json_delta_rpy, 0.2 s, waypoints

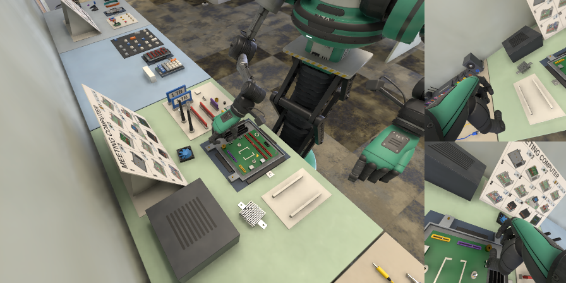R 493 -61 54, 2 1 -100, 90 -44 1, 14, tips 17 26 107, 17 68 109, 6 43 74, -10 40 66, -22 39 60. L 414 329 214, 1 0 -100, -100 2 -1, 24, tips 17 -20 107, 16 -74 108, 6 -44 74, -10 -40 66, -21 -39 59. Base. Camera 846 295 703, -39 -47 -79, -72 69 -5

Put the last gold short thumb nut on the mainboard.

{"right": {"position": {"x": -0.2, "y": 0.3, "z": -0.5}, "grip": 0.73, "thumb": {"thumb_x": -1.5, "thumb_y": -37.4, "thumb_z": 16.8}, "index": {"index_x": -2.0, "index_y": 38.3, "index_z": 15.5}, "middle": {"middle_x": 0.2, "middle_y": -0.1, "middle_z": 0.1}, "ring": {"ring_x": 0.0, "ring_y": 0.0, "ring_z": -0.1}, "little": {"little_x": 0.2, "little_y": -0.1, "little_z": 0.0}}, "left": {"position": {"x": -0.1, "y": -0.1, "z": 0.0}, "grip": 0.26, "thumb": {"thumb_x": 0.3, "thumb_y": 0.2, "thumb_z": 0.0}, "index": {"index_x": 0.0, "index_y": 0.1, "index_z": 0.0}, "middle": {"middle_x": 0.0, "middle_y": -0.1, "middle_z": 0.0}, "ring": {"ring_x": 0.0, "ring_y": 0.0, "ring_z": 0.1}, "little": {"little_x": 0.2, "little_y": 0.0, "little_z": 0.1}}, "base": {"forward": -0.2, "left": 0.1, "turn_left": 0.0}}
